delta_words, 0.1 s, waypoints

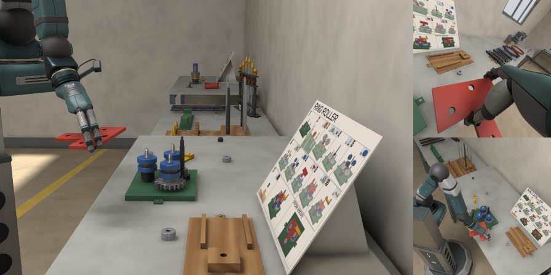R -262 243 1000, 22 97 11, 35 3 -94, 96, tips 14 -5 124, 22 112 119, 3 118 119. Base. Camera 437, 0 23 97, 100 -1 0

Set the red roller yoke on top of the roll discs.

R right 2 up 2 away 2 tipaway 0 close 7t502527501i493490502m507485503 B592501513
